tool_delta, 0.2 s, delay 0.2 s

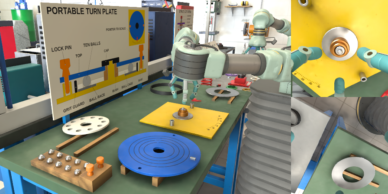R 611 254 1401, -1 100 0, -53 0 -85, 142, tips 0 -82 147, 71 41 147, -71 41 147. L 162 330 1003, 0 100 1, -82 0 57, 61, tips 0 39 146, 33 -19 146, -33 -19 146. Base. Camera 424, 0 31 95, 100 -1 0

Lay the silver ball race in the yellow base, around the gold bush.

R500500500 L500500481500500500499t500500500i500500500m500500500
